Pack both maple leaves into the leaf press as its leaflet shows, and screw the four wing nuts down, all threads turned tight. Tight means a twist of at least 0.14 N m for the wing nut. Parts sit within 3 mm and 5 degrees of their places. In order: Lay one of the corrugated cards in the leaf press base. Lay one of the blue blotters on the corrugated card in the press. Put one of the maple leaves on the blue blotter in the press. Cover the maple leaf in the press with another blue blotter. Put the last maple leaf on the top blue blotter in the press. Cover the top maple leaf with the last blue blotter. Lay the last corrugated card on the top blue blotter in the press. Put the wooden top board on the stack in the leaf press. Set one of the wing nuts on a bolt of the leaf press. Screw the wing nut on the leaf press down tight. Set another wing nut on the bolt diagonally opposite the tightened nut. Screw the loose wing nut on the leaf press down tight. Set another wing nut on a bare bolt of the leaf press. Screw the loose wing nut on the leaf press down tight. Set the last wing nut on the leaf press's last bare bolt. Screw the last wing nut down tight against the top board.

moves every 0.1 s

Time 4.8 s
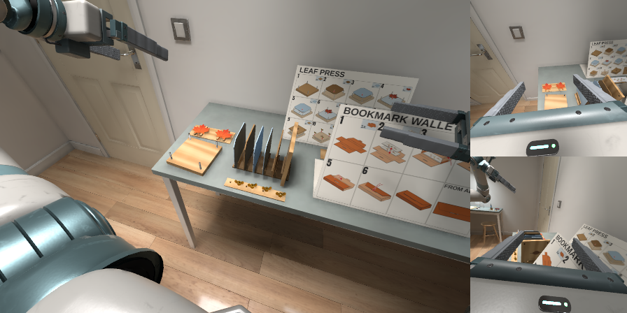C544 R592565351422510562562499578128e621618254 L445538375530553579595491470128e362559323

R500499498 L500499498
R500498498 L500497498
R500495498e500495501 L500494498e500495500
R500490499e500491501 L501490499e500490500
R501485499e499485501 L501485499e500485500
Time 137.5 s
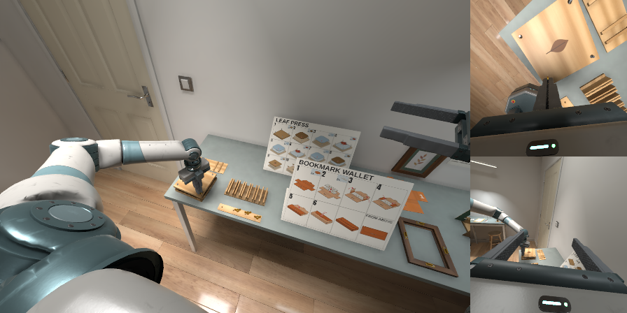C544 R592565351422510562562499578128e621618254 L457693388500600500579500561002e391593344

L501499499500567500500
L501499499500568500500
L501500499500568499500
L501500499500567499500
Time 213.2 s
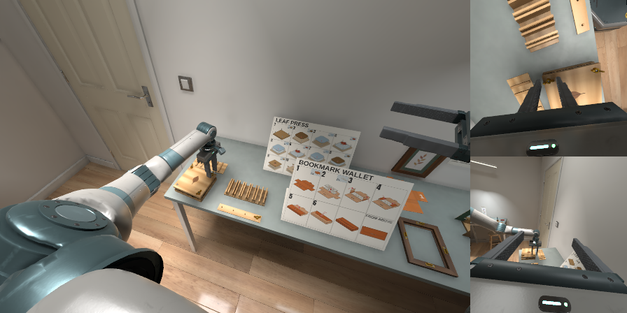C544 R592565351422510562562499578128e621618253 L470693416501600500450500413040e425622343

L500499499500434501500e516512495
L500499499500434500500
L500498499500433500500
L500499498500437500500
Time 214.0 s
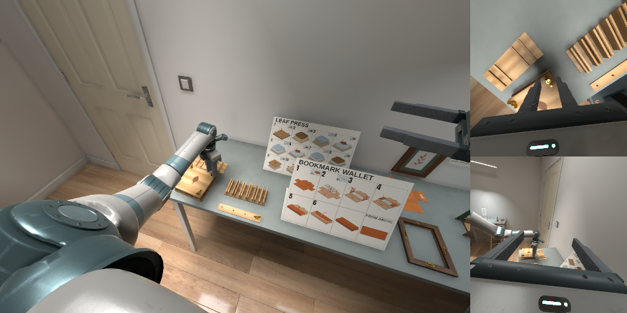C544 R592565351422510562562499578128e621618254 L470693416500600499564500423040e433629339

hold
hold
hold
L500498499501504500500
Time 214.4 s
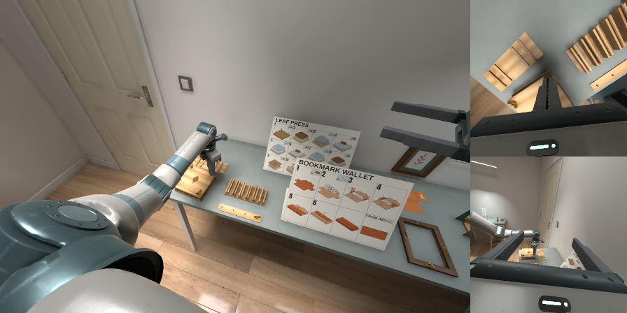C544 R592565351422510562562499578128e621618253 L470693416500600499563499423002e433629339

L500498499501523500500
L500499499501545500500e489487509
L500499499500560500500
L500499499500565499500
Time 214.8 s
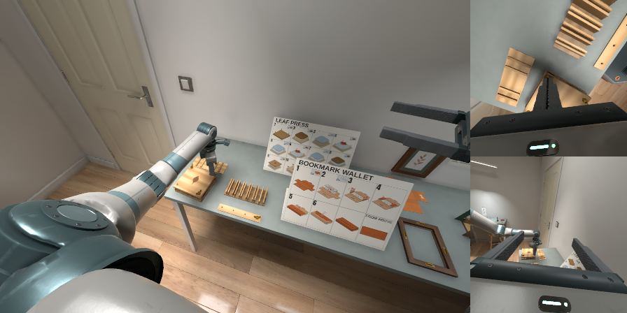C544 R592565351422510562562499578128e621619254 L470693417500600500514500401002e429626341

L500499499500566500500
L500499499500567500500
L500499498500567499500
L500499498500567499500
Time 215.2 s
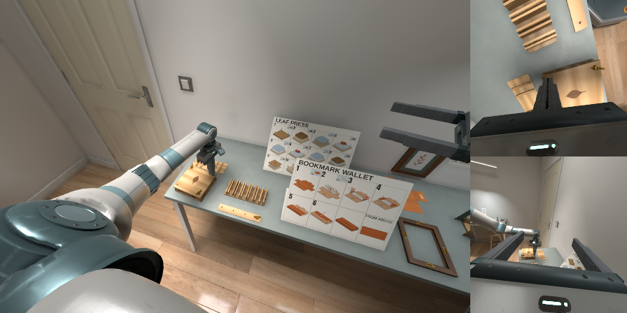C544 R592565351422510562562500578128e621619253 L470693417500600500437500422002e425621344

L500499498500567500500
L500499498500567500500
L500499498500567500500e494485511
L500499498500567500500
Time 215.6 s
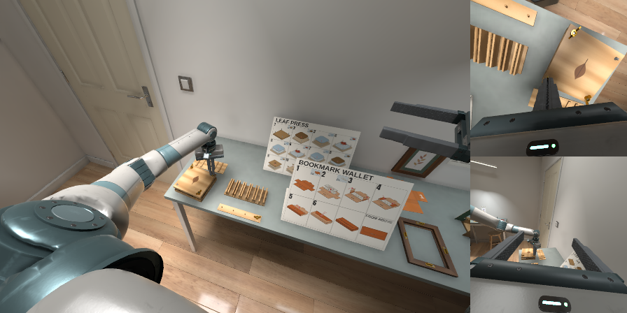C544 R592565351422510562562499578128e621618253 L470693417500600500400500493002e421616346

L499499498500567500500
L499499498500567500500
L499499498500567500500
L499499498500567501500
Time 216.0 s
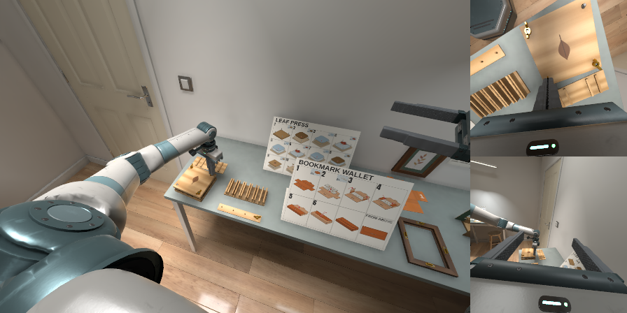C544 R592565351422510562562499578128e621618253 L470693417501600500421501561002e418612349

L499499498500567501500
L499499498500567500500
L499499498500568500500
L499499499501568500500
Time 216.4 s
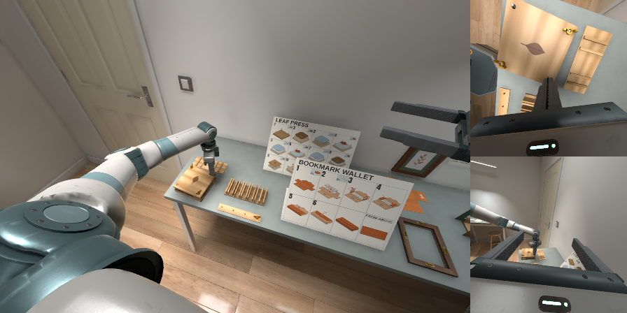C544 R592565351422510562562499578128e621618253 L470693416500600500502500600002e417608351

L499499499501567500500
L499499499501567500500
L499499499500567500500
L499499499500567500500
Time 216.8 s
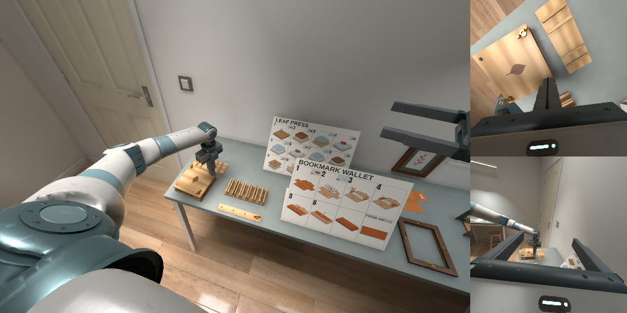C544 R592565351422510562562499578128e621618254 L470693416500600500575500566002e417605352

L499499499500567500500
L499499499501567500500e502490507
L499499499501567500500
L499499499500563500500
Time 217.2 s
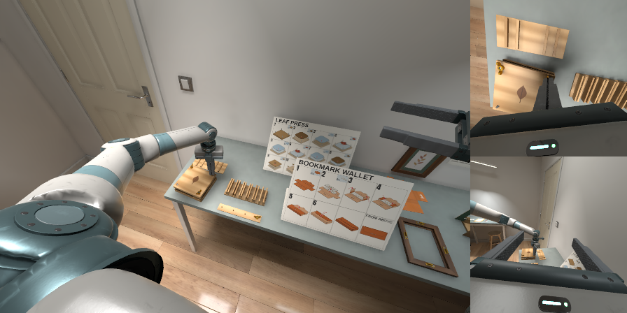C544 R592565351422510562562499578128e621618254 L470693416500600500599500490002e416602354

L499499499500544500500
L499499499500523500500
hold
hold
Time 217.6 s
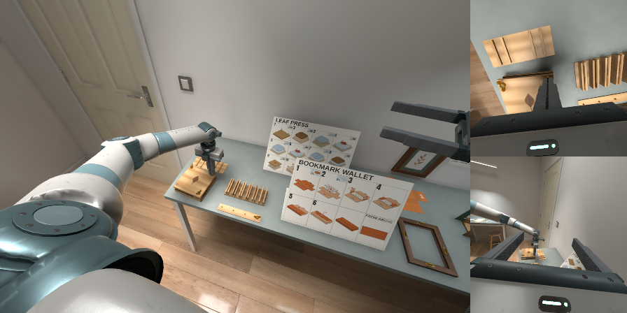C544 R592565351422510562562499578128e621618254 L470693416500600500593499462002e416600355

hold
L500499499500501500538
hold
hold
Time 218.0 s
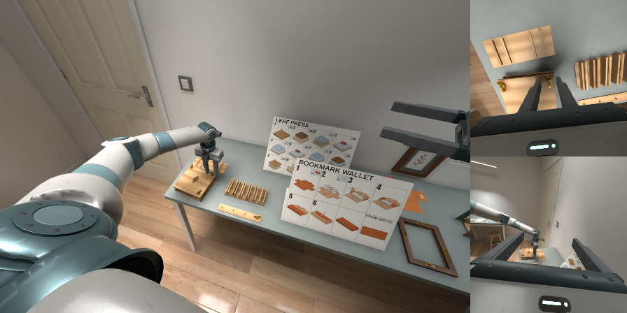C544 R592565351422510562562499578128e621618253 L470693416501600499592499462040e416601354

hold
L500498499501496500500
L500497499500477501500
L500497499500455501500
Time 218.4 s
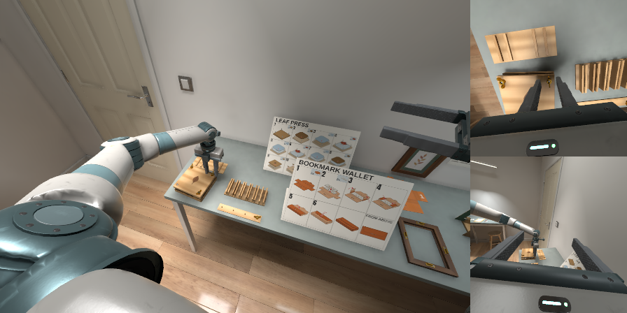C544 R592565351422510562562499578128e621618253 L470693416500600500597500476040e416601354

L501496499500440500500
L502495498500437500500
L507486492500453500500
L514479484500471500500
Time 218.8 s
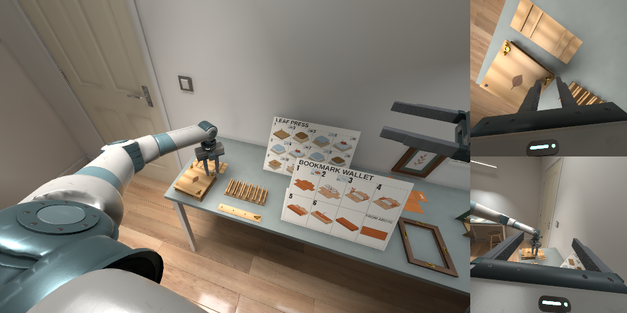C544 R592565351422510562562500578128e621618253 L471690415501600500591500542040e416603353

L523480475500481501500
L532487466500481500480
L538495461500478500500
L539499460500477500500
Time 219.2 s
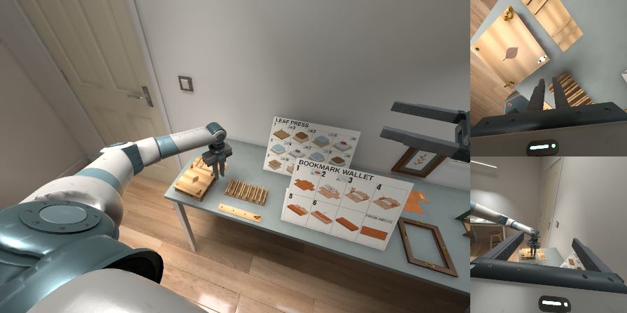C544 R592565351422510562562499578128e621618253 L482686404500600500578500563020e415604352

L539502459500477500500
L539502460500476500500
L539503460499476500500
L539504460499476500500
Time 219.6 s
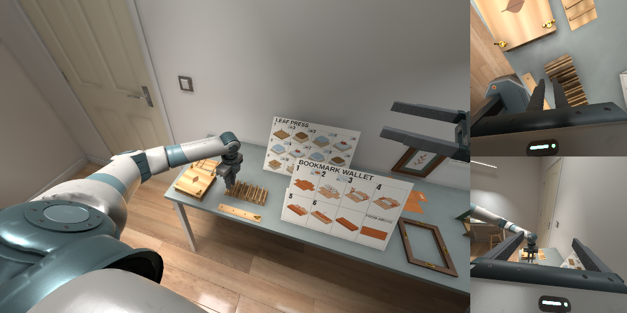C544 R592565351422510562562499578128e621618253 L496688390500600500556500583020e420610350

L539505460500477500500
L539506459500477500500
L538506460500477500500
L538507461499476500500
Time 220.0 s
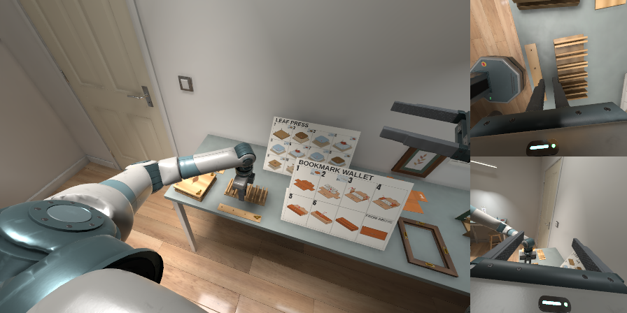C544 R592565351422510562562499578128e621618254 L510690376500600500531500595020e428618347

L538510461500476500500
L537512462500477500500e532522488
L531514467500482500500
L524515474500487500500
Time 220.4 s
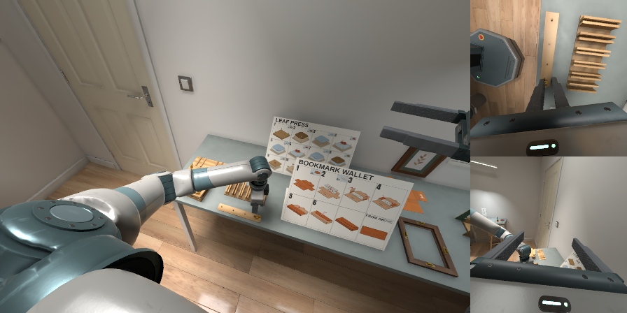C544 R592565351422510562562500578128e621618254 L522695364500600500505500600020e439626343

L514511484500492500500
hold
hold
hold
L500499499
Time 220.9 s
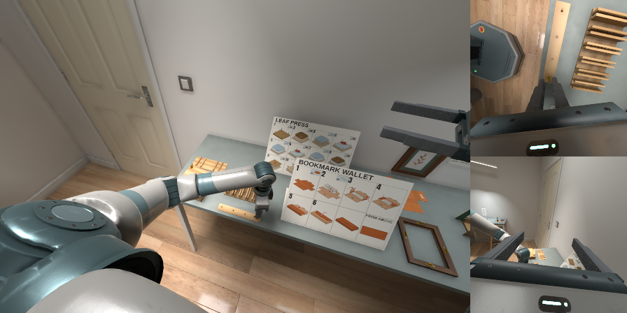C544 R592565351422510562562499578128e621618254 L525697361500600500500500600020e442629341

hold
hold
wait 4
L500507500500502500500
L500515500500503500500
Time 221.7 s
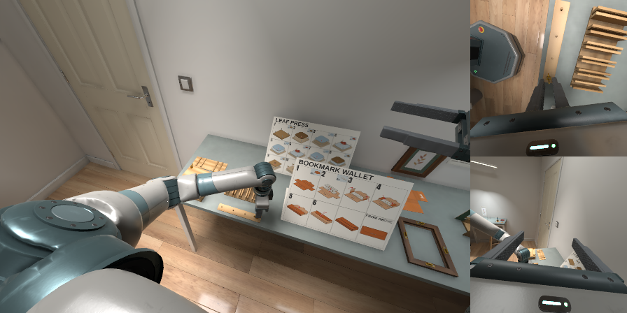C544 R592565351422510562562499578128e621618254 L525697362500600500501500600020e442629341

L500518500500504500500
L499516499500503500500
L499509499
L499504499
